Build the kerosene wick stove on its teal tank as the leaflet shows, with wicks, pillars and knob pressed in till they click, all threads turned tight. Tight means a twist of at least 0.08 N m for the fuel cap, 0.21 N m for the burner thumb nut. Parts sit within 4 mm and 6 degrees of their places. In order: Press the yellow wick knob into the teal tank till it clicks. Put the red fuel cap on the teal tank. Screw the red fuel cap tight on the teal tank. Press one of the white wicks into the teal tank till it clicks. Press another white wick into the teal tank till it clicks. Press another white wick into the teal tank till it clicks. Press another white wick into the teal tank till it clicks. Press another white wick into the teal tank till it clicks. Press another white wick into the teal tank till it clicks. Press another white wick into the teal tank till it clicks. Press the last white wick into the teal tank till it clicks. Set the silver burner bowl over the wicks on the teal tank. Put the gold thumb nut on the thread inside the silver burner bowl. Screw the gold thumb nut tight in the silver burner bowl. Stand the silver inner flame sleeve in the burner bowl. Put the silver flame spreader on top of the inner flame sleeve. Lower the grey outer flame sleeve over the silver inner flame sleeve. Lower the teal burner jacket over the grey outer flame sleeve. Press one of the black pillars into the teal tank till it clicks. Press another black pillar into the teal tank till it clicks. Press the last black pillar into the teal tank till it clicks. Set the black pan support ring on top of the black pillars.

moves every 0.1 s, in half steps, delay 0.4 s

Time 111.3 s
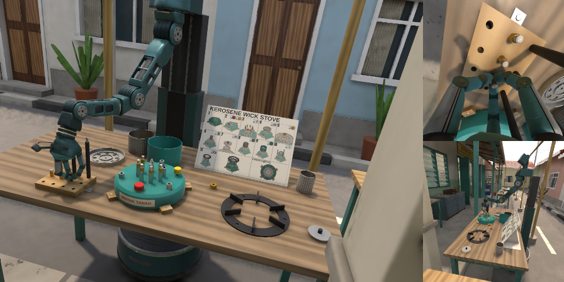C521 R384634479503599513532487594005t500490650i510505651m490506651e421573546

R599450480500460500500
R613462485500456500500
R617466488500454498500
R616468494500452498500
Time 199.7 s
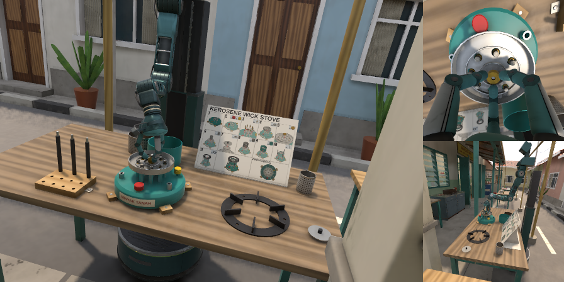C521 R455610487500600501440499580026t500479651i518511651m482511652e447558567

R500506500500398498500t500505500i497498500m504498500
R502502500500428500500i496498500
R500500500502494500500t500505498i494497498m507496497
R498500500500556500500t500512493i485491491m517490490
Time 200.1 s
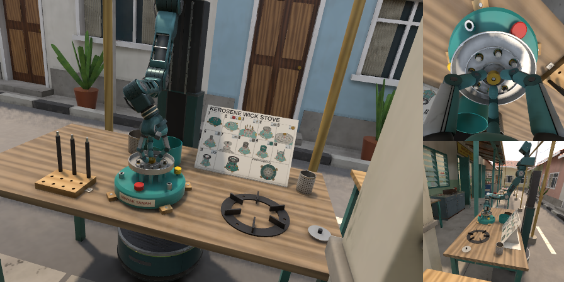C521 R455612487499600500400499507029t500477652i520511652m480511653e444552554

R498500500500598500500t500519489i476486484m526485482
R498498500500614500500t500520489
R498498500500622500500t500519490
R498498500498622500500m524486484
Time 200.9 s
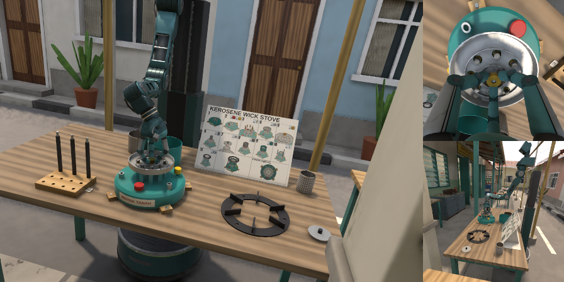C521 R455613487500600501406499535020t500481651i516509651m484509652e445554558

R500498500498548500500t500499500i501501500m499501500
Rt500499500i501501500m499501500
Rt500498500i501501500m499501500
Rt500495500i504502500m496503500
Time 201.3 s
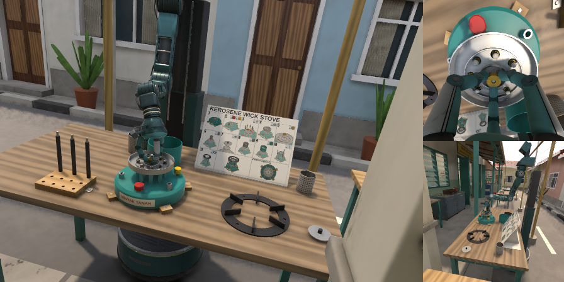C521 R455613487501600501460499591022t500481652i517510651m484509652e448558569

Rt500495500i504502500
R500498500500492502500m496502500
R500492500500464502500t500496501i502501501
R500486500500432500500t500496502i502501501m498501501
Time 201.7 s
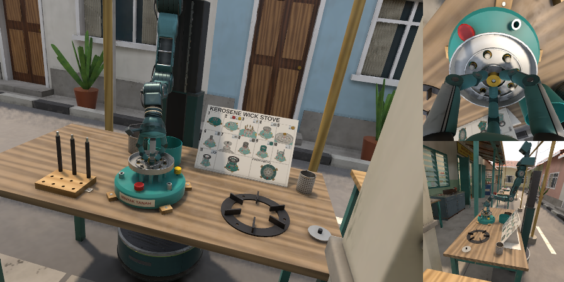C521 R455612487501600500480500598026t500478652i519511652m482511652e449558570

R498486500502404500500t500498501
R498492500502386500500
R500500498500380500500t500501500
R500508498500378498500t500505500i497498500m504498500
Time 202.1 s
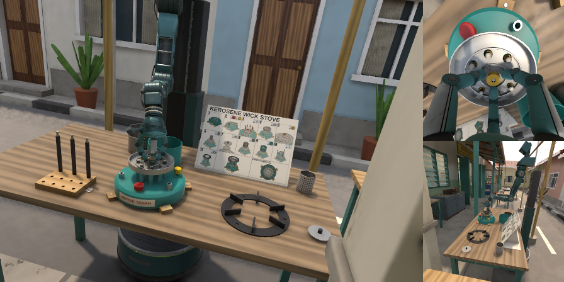C521 R455612487500600500470500595035t500474652i522513652m478513652e448558570

R500512498500380498500t500506500i496497500m505497500
R500512498500382498500t500506500i495497500m505497500
R500508498500396500500t500506500i495497500m505497500
R500502500502422500500t500502499i499499499m502499499
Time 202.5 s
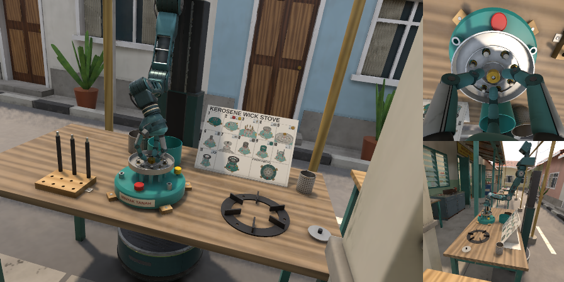C521 R455610487499600500413499550038t500472653i523513653m476514653e445556561

R500500500502482500500t500511495i488493494m513492493
R500500500500540500500t500521488i475486483m526485482
R500498500498582500500t500522488i474485483m527484482
R498498500498600500500t500522488i473484482m527484481
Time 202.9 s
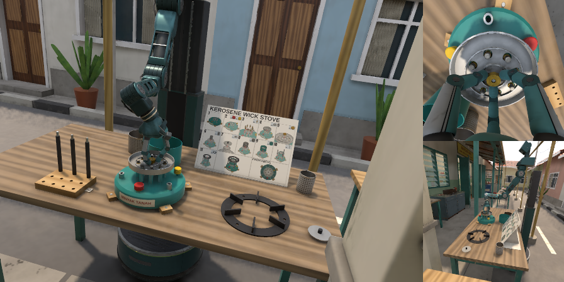C521 R455612487500600500404500472025t500479653i518511653m482510653e444549548

R498498500500606500500t500525486i470483478m530483478
R498498500500606500500t500527484i467481475m533481474
R500498502500608500500t500528482i467481473m536480471
R500498504498606500500t500527483i468481474
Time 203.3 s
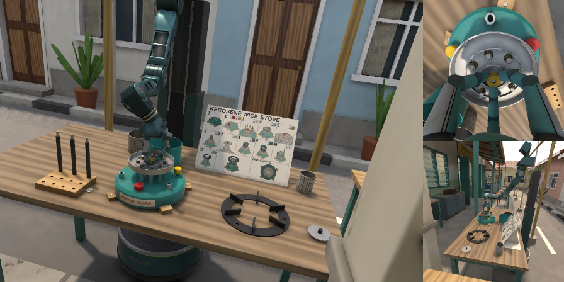C521 R455613487500600500401500485020t500482651i516509651m484509651e444550550

R500496504498594500500
R502496504498576500500
R502496504498546500500
hold
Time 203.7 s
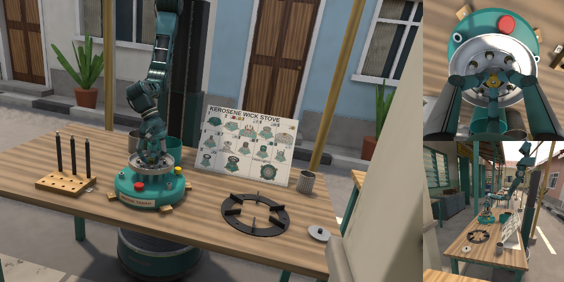C521 R455613486500600501416499555019t500483651i515508651m483510652e445556562

hold
R500498502500500500500
hold
Ri468483475
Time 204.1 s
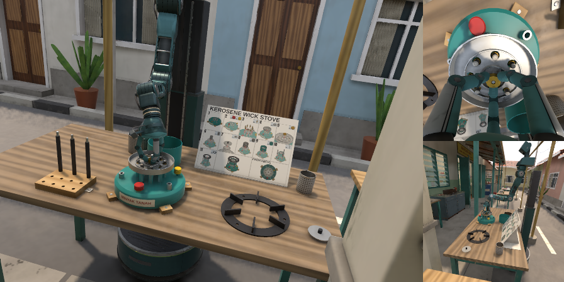C521 R454613487500600500454500589019t500483651i515509651m483510652e447558568

Ri468483475
Ri468483475
R500500502500500500500i468483475
Ri468483475
